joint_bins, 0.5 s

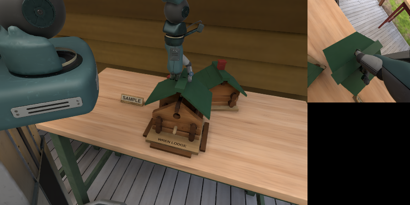R joints -21 32 124 24 138, 453 165 1044, 27 54 -80, -36 -71 -60, 0, tips 66 89 72, 23 50 73, 6 34 82. Torso joints 834. Base. Camera 132 -428 1375, 30 76 -57, 93 -35 2

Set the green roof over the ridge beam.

128 133 127 125 132 0 128 128 128 128 128 128 128 128 128 128 128 128 128
